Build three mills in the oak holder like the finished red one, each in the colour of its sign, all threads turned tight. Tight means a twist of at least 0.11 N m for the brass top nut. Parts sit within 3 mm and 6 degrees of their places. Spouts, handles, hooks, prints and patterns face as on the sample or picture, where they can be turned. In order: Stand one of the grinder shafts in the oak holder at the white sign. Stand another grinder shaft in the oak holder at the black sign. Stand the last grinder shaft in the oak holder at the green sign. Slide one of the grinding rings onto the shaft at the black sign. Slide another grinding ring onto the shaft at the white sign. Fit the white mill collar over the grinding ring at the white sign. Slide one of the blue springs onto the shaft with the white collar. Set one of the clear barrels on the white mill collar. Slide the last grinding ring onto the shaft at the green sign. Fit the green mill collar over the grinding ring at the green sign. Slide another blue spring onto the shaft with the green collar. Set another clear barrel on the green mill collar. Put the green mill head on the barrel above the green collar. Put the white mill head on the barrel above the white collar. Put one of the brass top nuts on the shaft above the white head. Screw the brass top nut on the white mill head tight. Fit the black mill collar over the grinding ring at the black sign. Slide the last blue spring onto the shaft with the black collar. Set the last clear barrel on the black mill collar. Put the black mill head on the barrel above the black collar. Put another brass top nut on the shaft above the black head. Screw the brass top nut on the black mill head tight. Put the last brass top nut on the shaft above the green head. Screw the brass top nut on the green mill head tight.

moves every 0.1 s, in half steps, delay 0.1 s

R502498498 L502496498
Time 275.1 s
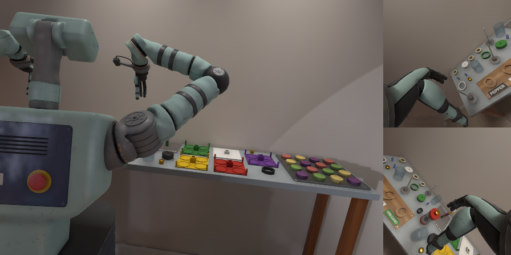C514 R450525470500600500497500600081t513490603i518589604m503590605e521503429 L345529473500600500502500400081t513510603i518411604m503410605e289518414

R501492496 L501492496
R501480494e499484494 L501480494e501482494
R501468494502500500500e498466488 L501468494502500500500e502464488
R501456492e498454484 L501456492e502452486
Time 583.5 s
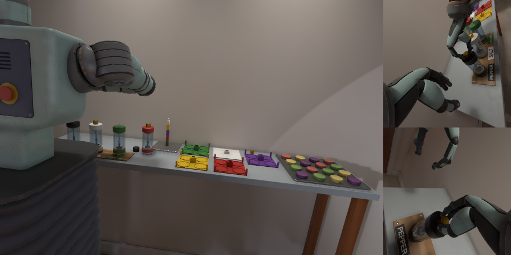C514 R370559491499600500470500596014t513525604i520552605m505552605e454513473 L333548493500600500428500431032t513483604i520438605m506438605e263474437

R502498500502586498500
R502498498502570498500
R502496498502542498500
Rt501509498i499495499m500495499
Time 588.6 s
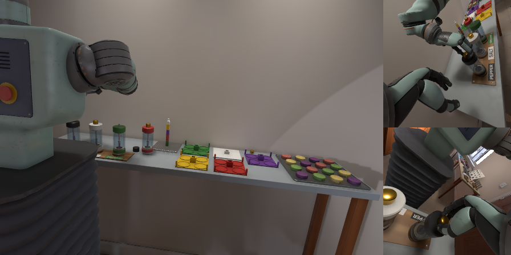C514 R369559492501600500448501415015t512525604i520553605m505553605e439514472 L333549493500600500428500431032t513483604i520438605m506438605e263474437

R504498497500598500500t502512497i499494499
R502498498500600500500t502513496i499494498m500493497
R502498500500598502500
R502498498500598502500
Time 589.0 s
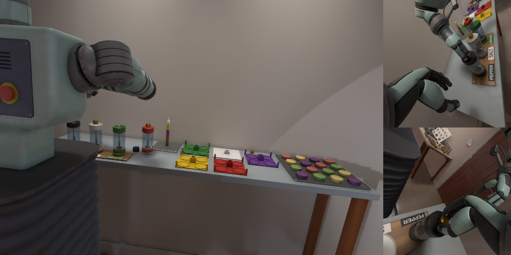C514 R370559492501600500404501470015t512525604i520553606m505553606e457517471 L334548493500600500428500431032t513483604i520438605m506438605e263474437

R502498498500598502500i499494498
R502498498500598502500e506486503
R502498498500598500500
R500498498500598500500
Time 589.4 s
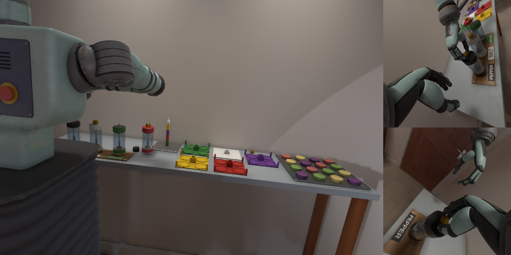C514 R370559491501600500414501551014t513525604i520553605m505552605e463512472 L333549493500600500428500431032t513483604i520438605m506438605e263474437

R500498498500600500500
R502498500502600500500
R502498500502600500500
R502498498502598498500
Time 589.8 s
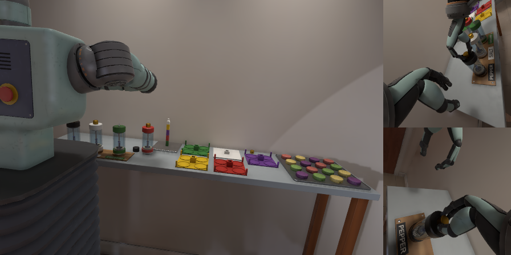C514 R370559492500600499471500596014t513525604i520553605m505552605e450508474 L333548493500600500428500431032t513483604i520438605m506438605e263474437

R502498498500586498500
R502496498500570498500
R504496499502542498500
Rt501510498i499495499m500495499
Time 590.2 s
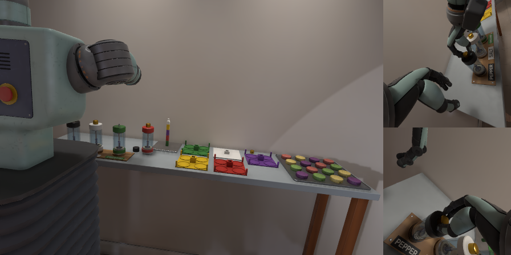C514 R370559492500600500525501597014t513525604i520553605m505552605e438502474 L333548493500600500428500431032t513483604i520438605m506438605e263474437

R504496497500502500500t500503499i500498499m500498499
Rt500499500i500501500m500501500
Rt500499500
R500498498t500499500i500502500m500502500
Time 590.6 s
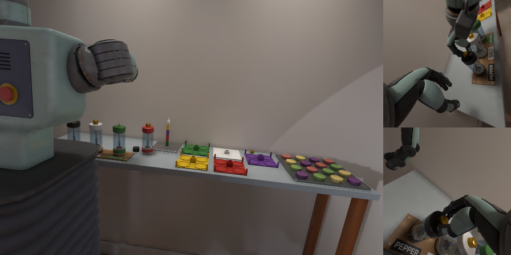C514 R370559492500600500532500595017t512524605i521553605m506553606e436501474 L334548493500600500428500431032t513483604i520438605m506438605e263474437

Rt500498500i500503500m500503500
Rt500496500i500505500m500506500
Rt500495500
Rm500503500
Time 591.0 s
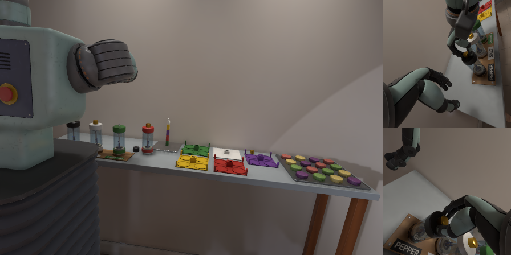C514 R370559492500600500532500595022t512521605i521556605m506556606e436501474 L333548493500600500428500431032t513483604i520438605m506438605e263474437

Rt501499500
hold
Rt500501500
R501496496500496500500t500501500
R502496498500472500500
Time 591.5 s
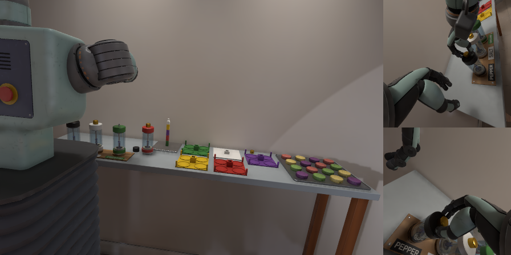C514 R370559492500600500532500595028t513519605i521559605m506559606e436501474 L333548493500600500428500431032t513483604i520438605m506438605e263474437

R502498498500444500500
R504498497500422502500
R504498497500408502500
R504498497500402500500
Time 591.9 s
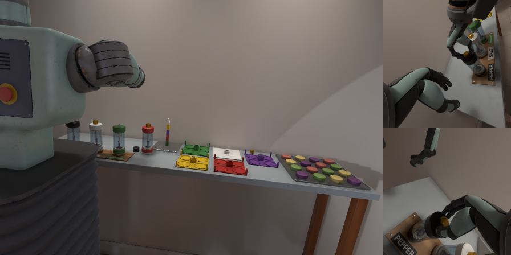C514 R369559492500600500494500600027t513519605i521559605m506559606e446508474 L333548493500600500428500431032t513483604i520438605m506438605e263474437

R502496498500402500500
R500496498500402502500
R500498498498402502500
R502496498498402500500
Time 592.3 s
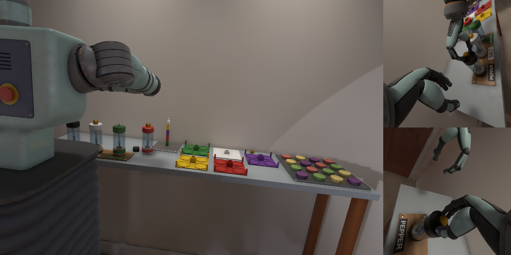C514 R370559492501600500428500570027t513519605i521559605m506559606e461513472 L334548493500600500428500431032t513483604i520438605m506438605e263474437

R502496498498402502500
R502496500498402502500e484518498
R500496498500402502500
R500496498500402502500
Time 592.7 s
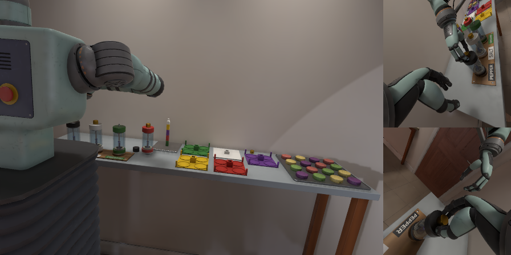C514 R370559492501600500400501503027t513519605i521559605m506559606e462514471 L333548493500600500428500431032t513483604i520438605m506438605e263474437

R502496498500402500500
R501496496500402500500
R501496496500404500500
R501496496500414500500
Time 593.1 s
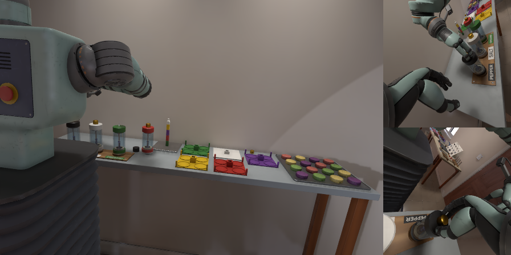C514 R370559492500600500424500435027t513519605i521559605m506559606e448515472 L333548493500600500428500431032t513483604i520438605m506438605e263474437

R501496496502430500500
R502496498502458500500
hold
hold
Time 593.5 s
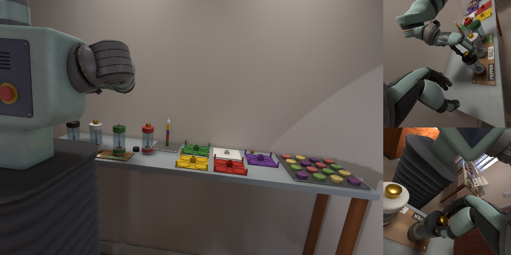C514 R369558492499600499467499406027t513519605i521559605m506559606e433512472 L333548493500600500428500431032t513483604i520438605m506438605e263474437

hold
R503498496502500498500t500503500i499497500m500496500
Rt500506500i499495500m500494500
R501498496
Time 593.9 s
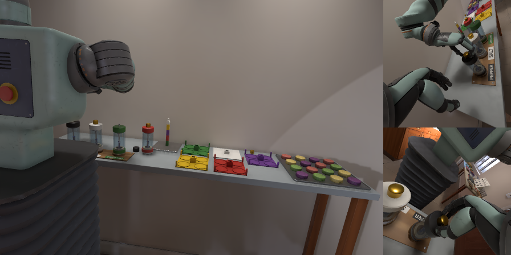C514 R370558491500600500467500406024t513521605i520558605m506558606e433512472 L334548493500600500428500431032t513483604i520438605m506438605e263474437

R501498496t500505500i500495500m500494500
Ri500495500
Rt500502499i500499500m500498499
Rt500508498i500498499m500497498
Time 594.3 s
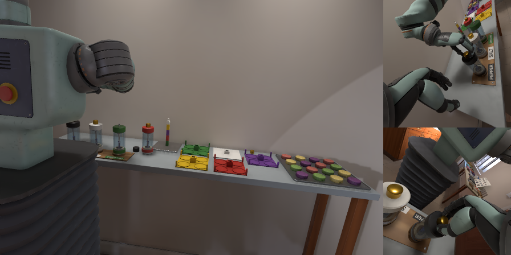C514 R370558491500600500467500406017t513523605i520553606m506553606e433512472 L333548493500600500428500431032t513483604i520438605m506438605e263474437

R502498498500506500500t501513496i499497498m499495497
R502498498502530500500t501514496i499495498m499494497
R502498498502556500500i499494498m499493497
R504498497500578500500
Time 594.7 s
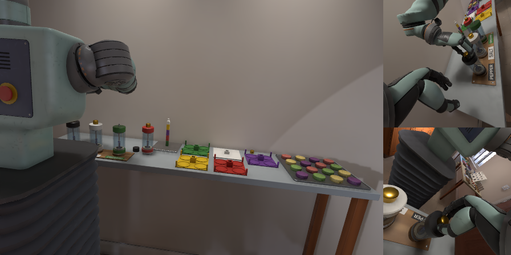C514 R369559491501600501453501412015t513526604i520553605m505553605e436513472 L333549493500600500428500431032t513483604i520438605m506438605e263474437

R504498497500592502500
R504498497500598502500
R502498498500600502500
R500498498502600502500
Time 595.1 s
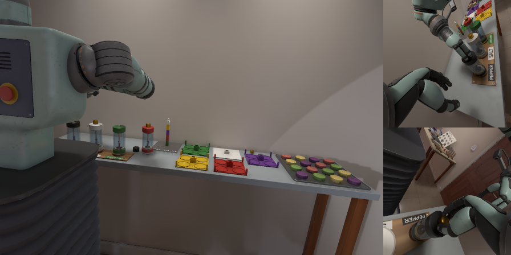C514 R370559491501600501407502463015t513526604i520553605m505553605e454516472 L334548493500600500428500431032t513483604i520438605m506438605e263474437

R502498498502598502500
R501498496500598502500
R501498496500598502500
R502498498500598502500
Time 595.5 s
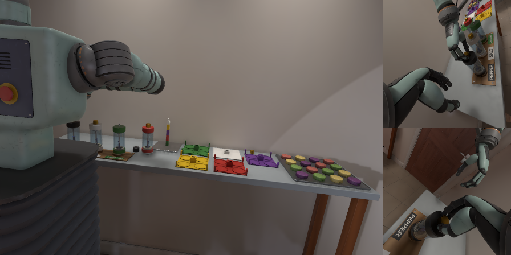C514 R370559491501600501410501544015t513526604i520553605m505553605e463510472 L333548493500600500428500431032t513483604i520438605m506438605e263474437

R502498500500598502500
R500498500500600502500
R502498500502600500500
R502498498502600500500
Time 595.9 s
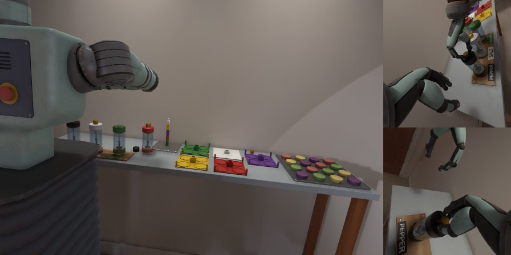C514 R370559491500600500464500593015t513526604i520553605m505553605e453508474 L333548493500600500428500431032t513483604i520438605m506438605e263474437

R502498498502598500500
R502496498502586498500
R502496498500570498500
R502496498500542498500
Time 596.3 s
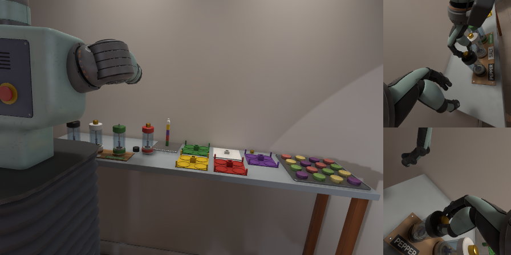C514 R370559491500600501527499596015t513526604i520553605m505553605e437500474 L333548493500600500428500431032t513483604i520438605m506438605e263474437

R502496498t501509498i499496499m500495499
R504496497500502500500t500503500i500499500m500498500
Rt500499500i500501500m500501500
R502498498t500499500i500501500
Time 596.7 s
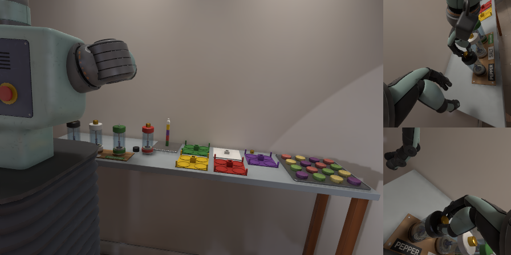C514 R370559491501600500533499594016t512525605i520553605m505553606e435499474 L333548493500600500428500431032t513483604i520438605m506438605e263474437

Rt500498500i500502500m500502500
Rt500498500i500503500m500503500
Rt500496500i500504500m500504500
Ri500502500
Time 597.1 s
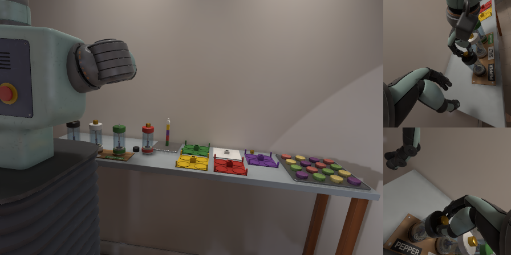C514 R370559491501600500533499594021t512522605i520556605m505556606e435499474 L333548493500600500428500431032t513483604i520438605m506438605e263474437

Ri500501500
Ri500501500m500501500
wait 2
R502496498500496500500i500501500
R502496498500472500500
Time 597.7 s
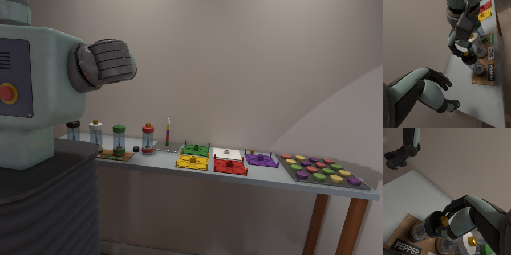C514 R370559491501600500533499595026t512520605i520558605m505558606e435499474 L333548493500600500428500431032t513483604i520438605m506438605e263474437

R502498498500444500500m501501500
R504498497500422500500
R504498497500408500500
R504498497500404500500
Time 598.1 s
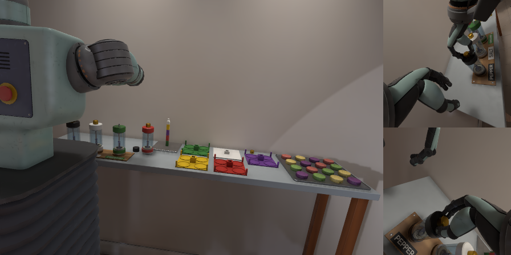C514 R369559491501600500487500599027t512519605i520559605m506559606e449508474 L333548493500600500428500431032t513483604i520438605m506438605e263474437

R502496498498402502500
R500496498498402502500
R502496498500402500500
R502496498498402500500
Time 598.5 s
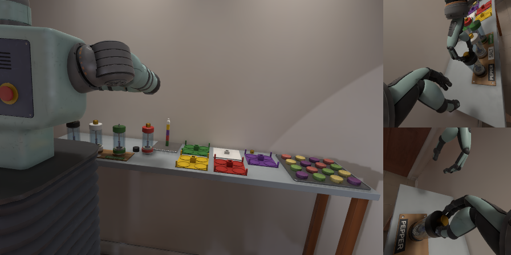C514 R370559491501600501423501564027t512519605i520559605m506559606e462511472 L333548493500600500428500431032t513483604i520438605m506438605e263474437

R502496500498402500500
R500496500498402502500
R500496498498402502500e466526500
R502496498498402500500
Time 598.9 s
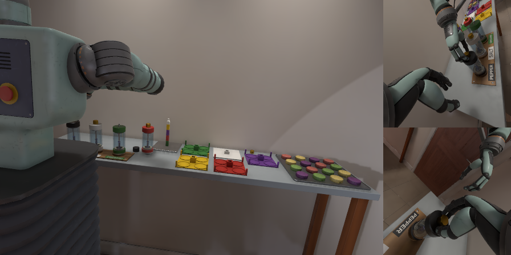C514 R370559491501600501400501496027t512519605i520559605m506559606e460513472 L333548493500600500428500431032t513483604i520438605m506438605e263474437

R501496496500402500500
R499496496500402500500
R499496496500404500500
R501496496500414500500
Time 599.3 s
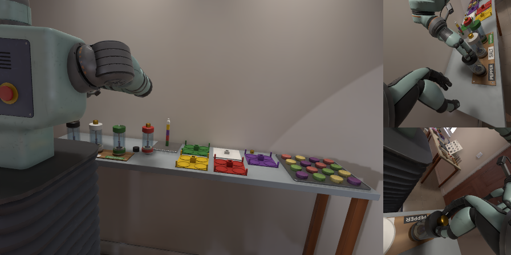C514 R370559491501600501423501436027t512519605i520559605m506559606e449514473 L333548493500600500428500431032t513483604i520438605m506438605e263474437

R502496498500430500500
R504496497502460498500
R503496496502486498500
hold
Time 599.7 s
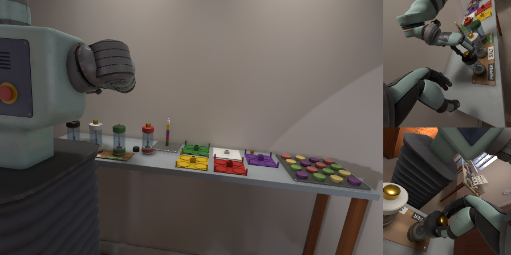C514 R369558491500600500464500407027t512519605i520559605m506559606e434511472 L333549493500600500428500431032t513483604i520438605m506438605e263474437

hold
R502498498t500504500i500498500m500496500
R502500498t500506500i500496500m500494500
Ri500496500
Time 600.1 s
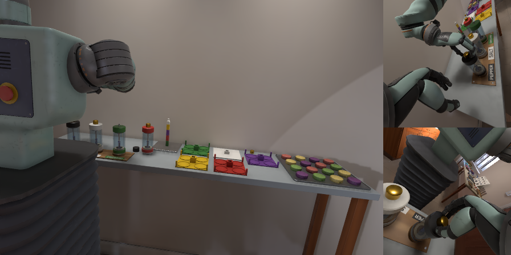C514 R370558491500600500465500406026t512520605i520559605m506559606e433511472 L334548493500600500428500431032t513483604i520438605m506438605e263474437

Rt500505499i500496500m500494499
Rt500501499i500496500m500494499
Ri500495500m500499499
Ri500495500
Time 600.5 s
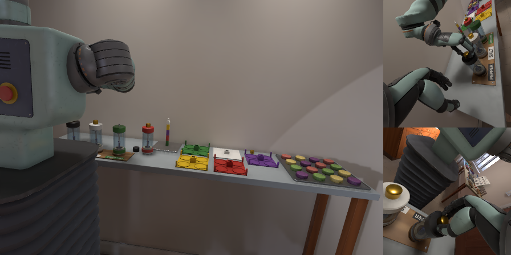C514 R370559491501600500465501406017t512524605i520554605m506553606e433511472 L333548493500600500428500431032t513483604i520438605m506438605e263474437

R502498498500506500500t501501500i499500500m499499500
R502498498500532500500t501506499i499499499m499496499
R502498498500562500500t501510497i499497498m499493498
R504498497500588502500t501510498m500494498
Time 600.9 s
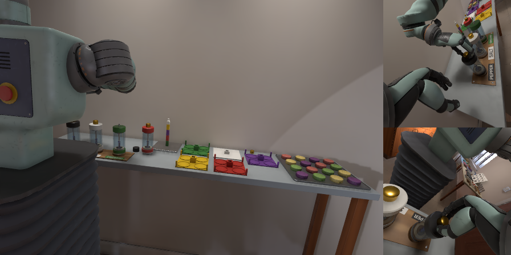C514 R369559491501600500450501414017t512523604i520553605m505552605e441513472 L333548493500600500428500431032t513483604i520438605m506438605e263474437

R504496497502602502500t501510498i499495499
R504496497502608502500t501511497m500494498
R502498498500610502500t501512497i499495499
R502498498500608502500
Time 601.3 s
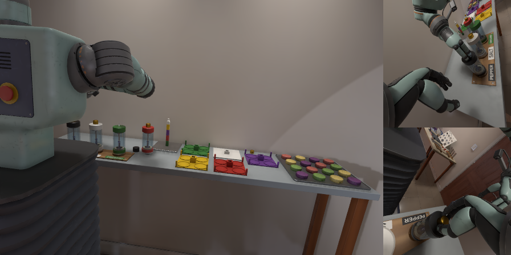C514 R370559491501600501407502463015t512524604i520552605m505552605e456515472 L334548493500600500428500431032t513483604i520438605m506438605e263474437

R502498498500608502500t501511497
R501498496500608502500m500493497
R501498496500608502500
R502498498500610502500
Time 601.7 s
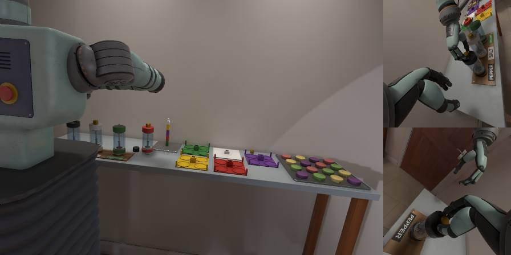C514 R370559491501600500410501543015t512525604i520552605m505552605e464508472 L333548493500600500428500431032t513483604i520438605m506438605e263474437

R502496500502610500500
R500498500502610500500
R500498498502608500500
R502496498502596498500
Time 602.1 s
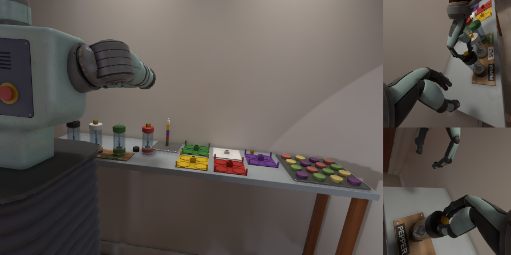C514 R369559491499600500480500598015t512525604i520552605m506552605e447504474 L333548493500600500428500431032t513483604i520438605m506438605e263474437

R502496498502578498500
R504496497502546498500
R504496497t500508498i499496499m500495499
Rt500503499i500499499m500498499
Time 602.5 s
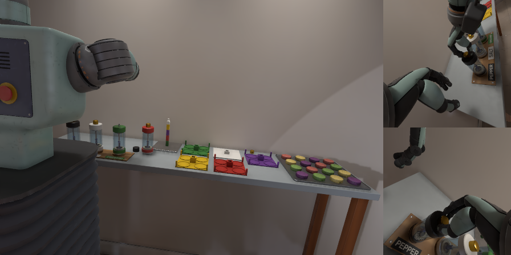C514 R369559491500600501526499596015t512525604i520552605m506552605e437499474 L333549493500600500428500431032t513483604i520438605m506438605e263474437

Rt500499500i500501500m500501500
Rt500499500i500501500
Rt500498500i500502500m500502500
Rt500498500i500503500m500503500
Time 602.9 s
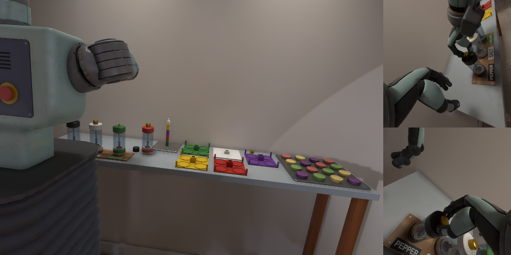C514 R370559491500600501527499596018t512523604i520554605m506553606e436499474 L333548493500600500428500431032t513483604i520438605m506438605e263474437

Rt500496500i500505500m500504500
Rm500505500
Rt500499500
hold
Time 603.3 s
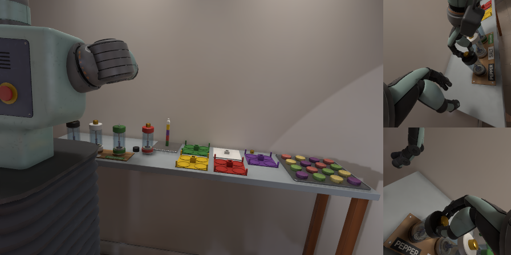C514 R370559491500600501527499596026t512519604i520558605m506558606e436499474 L333548493500600500428500431032t513483604i520438605m506438605e263474437

hold
hold
R502498498500496500500
R502498498500468500500
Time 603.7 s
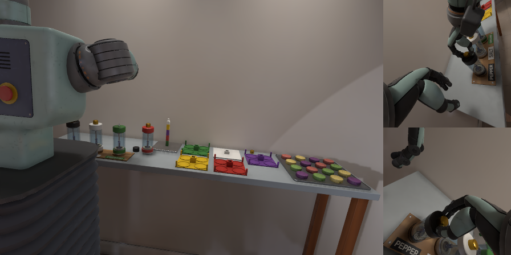C514 R370559491500600501526499597027t512520604i520559605m506559606e437499474 L333548493500600500428500431032t513483604i520438605m506438605e263474437

R502496498498436500500
R504496497498412500500e583538501
R504498497500398500500
R503498496500392502500
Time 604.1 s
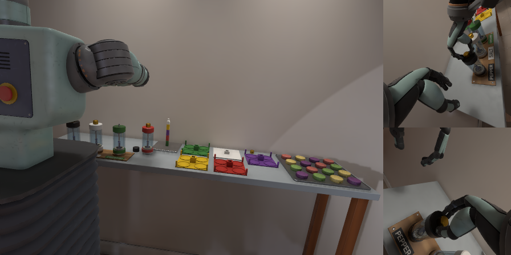C514 R370559491501600500475501597027t512520604i520559605m506559606e448505474 L333549493500600500428500431032t513483604i520438605m506438605e263474437

R502496498500390502500
R500496498500388500500
R500496498498390500500
R500496498498390502500
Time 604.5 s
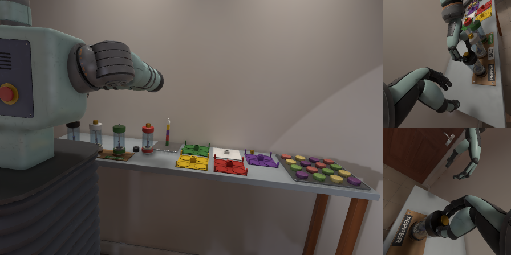C514 R370559491502600501411502546027t512520604i520559605m506559606e462509472 L334548493500600500428500431032t513483604i520438605m506438605e263474437

R502496500498390502500
R502496500498390502500
R500496498498390502500
R499496496498390500500
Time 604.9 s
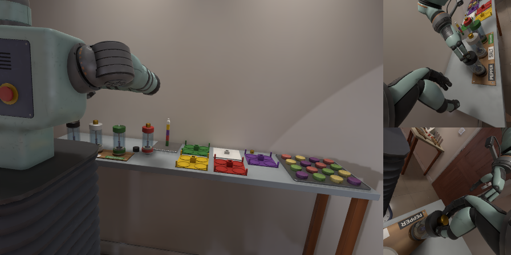C514 R370559492501600500406501466027t512520604i520559605m506559606e459512472 L333548493500600500428500431032t513483604i520438605m506438605e263474437

R499496496500392500500
R499496496500404500500
R501496496500422500500
R503496496502454500500
